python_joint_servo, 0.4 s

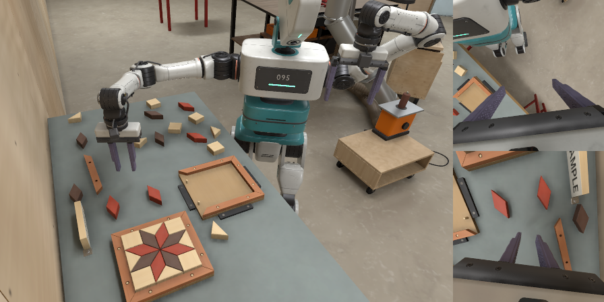R joints 87 67 -74 73 -95 103 -4, 482 -512 935, -1 1 -100, 15 -99 -1, 40. L joints 157 43 -114 106 -39 102 -122, 316 198 1172, 0 0 -100, 0 100 0, 128. Torso joints 309. Base. Camera 1266 -131 1657, -79 -5 -62, -9 99 4
right.servo_j([1.516, 1.169, -1.288, 1.266, -1.655, 1.791, -0.068])
right.gripper.move(0.040)
left.servo_j([2.738, 0.745, -1.988, 1.842, -0.677, 1.786, -2.127])
left.gripper.move(0.128)
torso.move(0.309)
base.move(0.000, 0.000, 0.000)

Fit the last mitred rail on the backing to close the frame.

right.servo_j([1.547, 1.185, -1.289, 0.919, -1.737, 1.771, -0.802])
